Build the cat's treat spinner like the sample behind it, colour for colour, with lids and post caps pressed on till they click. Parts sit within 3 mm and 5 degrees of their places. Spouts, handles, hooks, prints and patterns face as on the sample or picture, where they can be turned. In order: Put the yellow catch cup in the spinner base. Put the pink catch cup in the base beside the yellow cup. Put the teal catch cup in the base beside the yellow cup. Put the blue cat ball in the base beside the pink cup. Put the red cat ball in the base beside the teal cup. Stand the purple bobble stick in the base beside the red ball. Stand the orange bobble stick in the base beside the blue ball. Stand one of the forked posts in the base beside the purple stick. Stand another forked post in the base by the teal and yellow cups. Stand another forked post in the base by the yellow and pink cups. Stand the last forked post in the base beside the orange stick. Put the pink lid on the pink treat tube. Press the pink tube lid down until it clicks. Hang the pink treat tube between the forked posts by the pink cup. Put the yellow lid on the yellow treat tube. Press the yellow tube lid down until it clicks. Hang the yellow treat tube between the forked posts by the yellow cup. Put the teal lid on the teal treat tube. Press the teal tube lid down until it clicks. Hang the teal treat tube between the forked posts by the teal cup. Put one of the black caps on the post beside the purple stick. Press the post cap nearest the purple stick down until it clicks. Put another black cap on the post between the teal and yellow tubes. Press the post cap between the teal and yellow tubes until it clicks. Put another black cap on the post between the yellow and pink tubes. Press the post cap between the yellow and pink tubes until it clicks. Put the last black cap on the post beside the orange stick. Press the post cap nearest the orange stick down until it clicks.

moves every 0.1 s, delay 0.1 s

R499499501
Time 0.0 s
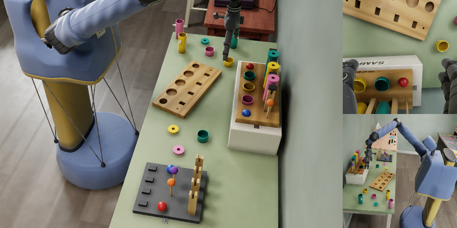C545 R570770639500600500529500596152t500408677i515590678m485590678e484662572

R499498502
R499495502e502498500
R499491502e502494501
R499487501e502490500
R499484501e502487500
R499480501e502483500
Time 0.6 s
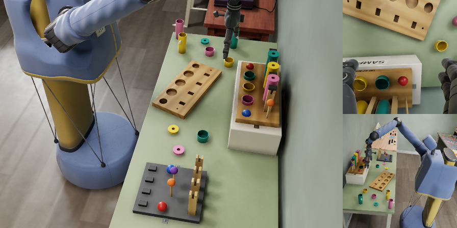C545 R570766639499600501529500596152t500408677i515590678m485590678e484657572

R499476502e502481501
R499473502e501480501
R499473501e501480501
R499476501e502480501
R500478501e502481501
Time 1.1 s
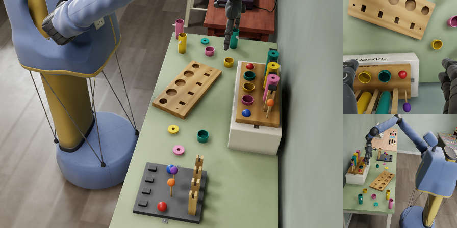C545 R570754639499600500529500596152t500408677i515590678m485590678e484648572

R500479502e503482501
R499479502e502482500
R499479502e502481500
R499478501e502481500
R499478501e503482500
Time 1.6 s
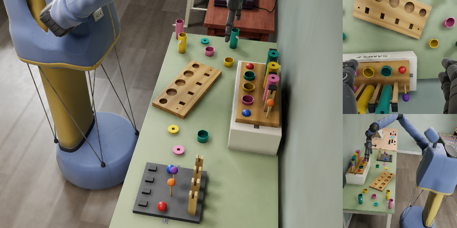C545 R570744639499600501529500596152t500408677i515590678m485590678e484637572

R499477501e502481500
R499478502e502481500
R499478502e502481500
R499477502e502481501
R499479501e502482500
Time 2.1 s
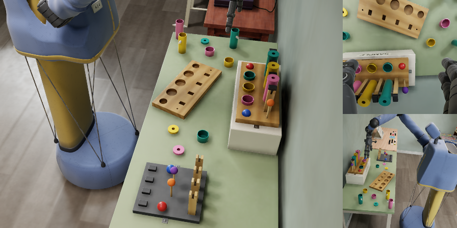C545 R570733639500600501529500596152t500408677i515590678m485590678e484626572

R499479501e503482500
R499478501e503481500
R499475502e502479501
R499476502e502479501
R499476502e502480501
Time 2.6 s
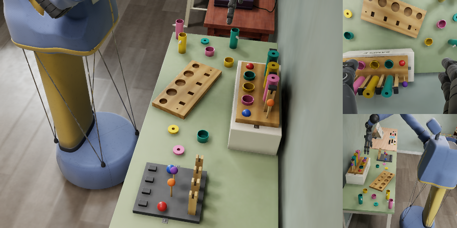C545 R570722639499600501529500596152t500408677i515590678m485590678e484615572

R499478502e503481500
R499477502e503481500
R499477501e502480500
R499477501e502480501
R499477502e502481501
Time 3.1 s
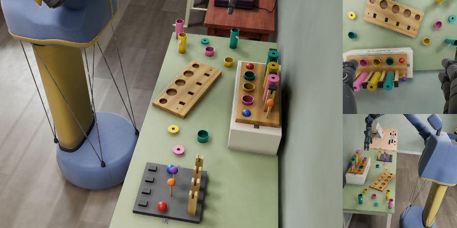C545 R570709639499600501529500596152t500408677i515590678m485590678e484601572

R499478502e503482501
R499479502e503482500
R499477502e502480500
R499477502e502480500
R499476501e502480501
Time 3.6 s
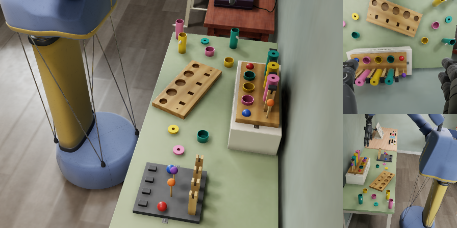C545 R570699639499600501529500596152t500408677i515590678m485590678e484592572

R499477501e502481500
R499477502e503481500
R499481502e504482500
R499484502e504484500
R499488502e503489500
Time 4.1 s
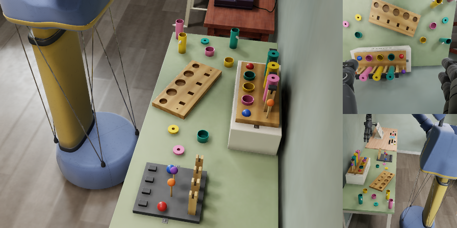C545 R570688639500600501529500596152t500408677i515590678m485590678e484581572

R499491502e503494500
hold
hold
hold
hold
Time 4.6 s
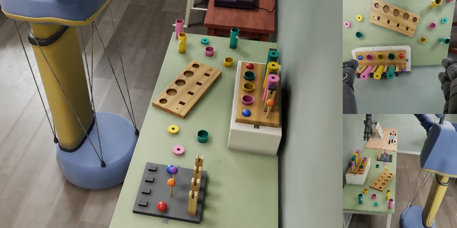C545 R570685639499600501529500596152t500408677i515590678m485590678e484577572

R500496506t500503500i500497500m500497500
R501496513t500512500i500489500m500489500
R504505523500501500500i500488500m500488500
R506517532500502500500t500510499i500489499m500489499
R508527538500503500500t500508499i500490499m500490499e524518523
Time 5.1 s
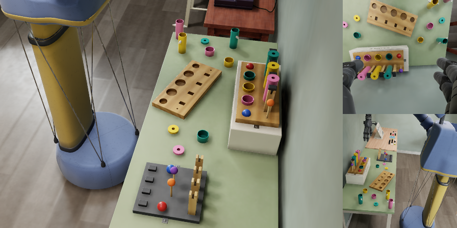C545 R572686645499600501530500595137t500419677i515579679m485579679e486578575

R508533541500503499500t500507500i500489500m500489500
R508536542500504499500t500506500i500488500m500488500
R508537542500504499500t500506500i500488500m500488500
R507538540500504500500t500507500i500488500m500488500e526527528
R506541537500504500500t500508500i500488500m500488500e525528528
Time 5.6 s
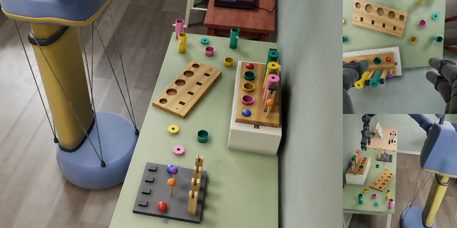C545 R577707667499600500537500593107t500431677i515561678m485561678e502592592

R506544533500504499500t500508500i500488500m500488500e524532523
R505547529500504499500t500509500i500488500m500488500e523535520
R504549524500504499500t500509500i500488500m500488500e521536517
R504551521501504499500t500510500i500495500m500495500e520538515
R503552518501504499500t500510500i500495500m500495500e518539513
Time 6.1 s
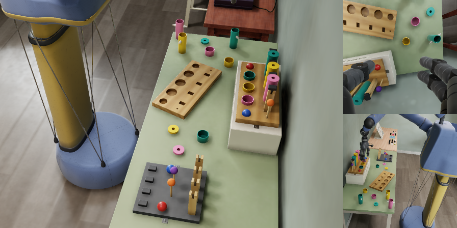C545 R580729680499600499543501590080t500442677i515545678m485545678e512604601

R502554515500504499500t500510500e517540513
R501554513500504499500t500500499i500499500m500499500e516541512
R501554512500504499500t500503500i500495500m500495500e515542512
R501554509500504499500t500503500i500499500m500499500e513542510
R501554508500503499500t500505500e511541510
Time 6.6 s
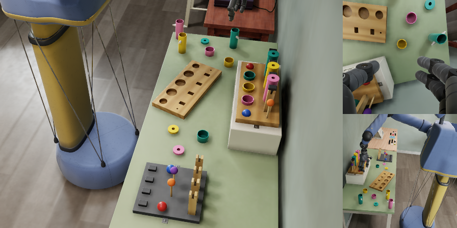C545 R582758687499600499550501587068t500450676i515541678m485541678e520624608

R500555507500502499500t500505500e510541511
R500554506t500503500i500498500m500498500e508540510
R500555506t500507499i500494499m500494499e507541511
R500555504t500502500i500501500m500501500e506543511
R500554503i500502500m500502500
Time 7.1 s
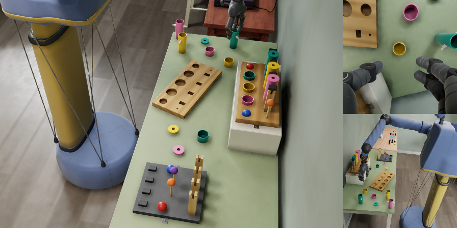C545 R582790690499600499552501585057t500459676i515538678m485538678e525649615

R499554503
R499549502e501553503
R500540501e499544501
R499529500e498529502
R499518500e498515503
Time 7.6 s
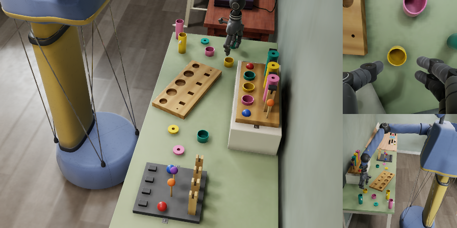C545 R582813691499600499552501586061t500458676i515541678m485541678e526667618

R500505501
R498502501
hold
hold
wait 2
R499498501
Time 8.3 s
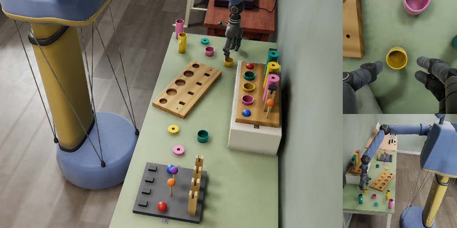C545 R582816690500600499552501586061t500458676i515541678m485541678e526671618

hold
R498498501
R498498501
R499498501
hold
R499501500
R498505498
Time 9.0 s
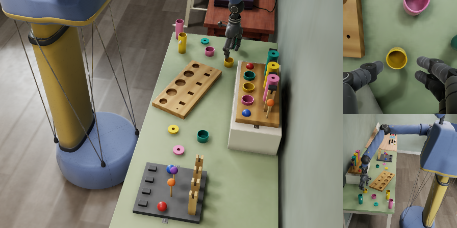C545 R582816691500600499552501586061t500458676i515541678m485541678e526670618

R498512496
R497518495
R497520495
R499517497
R499513499e497519499
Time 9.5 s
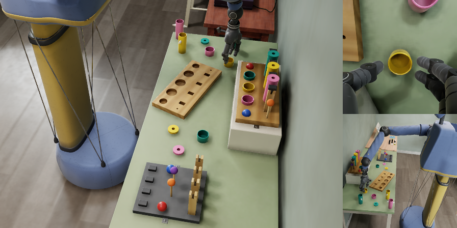C545 R581825688500600499552501585061t500458676i515541678m485541678e525677618

R498510501e497522498
R499506500
hold
hold
R499499501
hold
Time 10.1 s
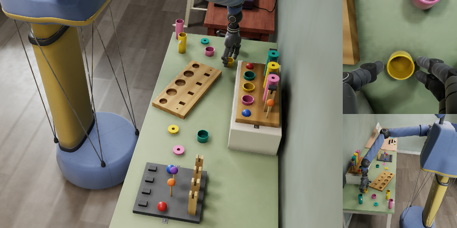C545 R581828688500600499552501586061t500458676i515541678m485541678e525682617

Rt500508500i500492500m500492500
Rt500502500i500499500m500499500
Rt500506499i500495499m500495499
Rt500505500i500495500m500495500
Rt500505500i500495500m500495500
Rt500504501i500496501m500496501
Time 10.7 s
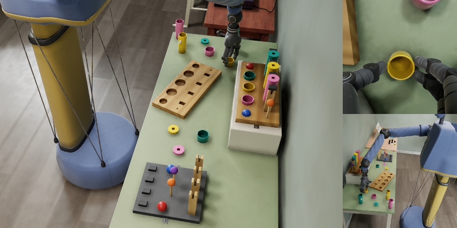C545 R581828688500600499552501586047t500465676i515535678m485534678e525682617

Rt500501500i500499500m500499500
Rt500507498i500495499m500496499
Rt500512497i500491498m500492498
Rt500514496i500490497m500490497
Rt500514496i500489497m500489497
Ri500488497
Rm500489498
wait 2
R499492500
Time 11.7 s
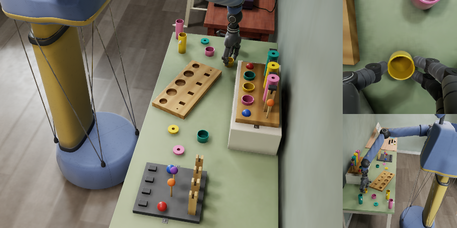C545 R581828688500600499552501586044t500467676i515533678m485533678e525682617

R498485500
R494475497
R487469493
R476469485501500500500e499476468
R465474477
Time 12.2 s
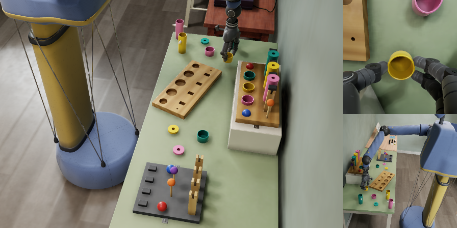C545 R578818686501600499552500585044t500467676i515533678m485533678e525676612

R457481472
R455488471
R454494471e491492460
R454497471
R453498471
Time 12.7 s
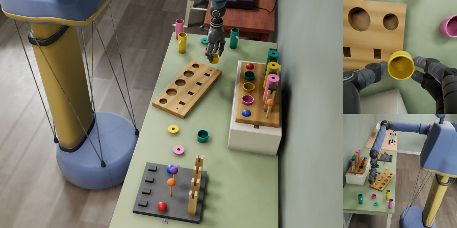C545 R556811672501600500552499585044t500467676i515533678m485533678e521667589

R454500472
R454500471e487498464
R454501471e487499468
R454502471e486500468
R457503473
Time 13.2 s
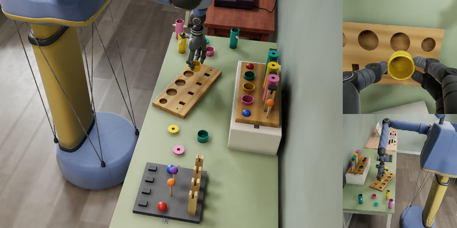C545 R532811656501600500552499586044t500467676i515533678m485533678e515666569

R461507476
R469508481
R479511488
R489510495
R495506499
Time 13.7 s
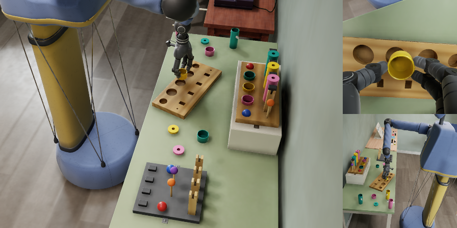C545 R516816646500600500552499585044t500467676i515533678m485533678e508670556

R498502501500500501500
R499499501
hold
R500499500
R499503498
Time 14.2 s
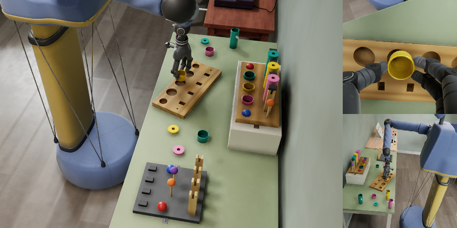C545 R515816645500600501552500585044t500467676i515533678m485533678e508670556

R498507495
R498511495
R498512498
R499512500
R500511501
